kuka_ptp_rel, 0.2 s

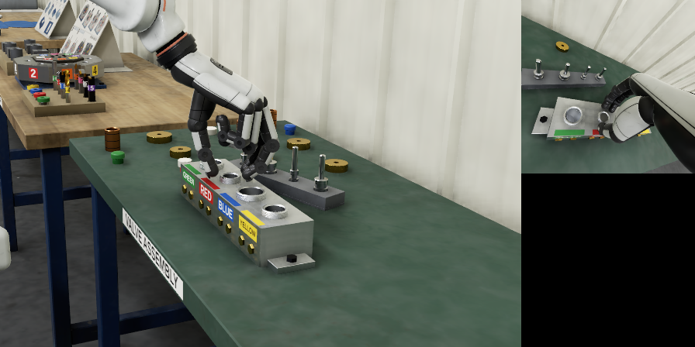R joints 57 -1 115 4 35 -28, 400 -436 934, 1 0 -100, 69 -73 1, 36, tips 21 39 177, 34 94 178, 9 97 178, -14 58 89, -31 57 80. Torso joints 378. Base. Camera -371 -1202 1275, 71 64 -31, 68 -73 3

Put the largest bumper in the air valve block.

GRIP(38.8)
SET_thumb({thumb_x -0.1, thumb_y -3.1, thumb_z 0.0})
SET_index({index_x 0.0, index_y 2.9, index_z 0.0})
SET_middle({middle_x 0.0, middle_y 3.3, middle_z 0.1})
SET_ring({ring_x 0.0, ring_y 0.9, ring_z 1.1})
SET_little({little_x -0.1, little_y -0.5, little_z 1.7})
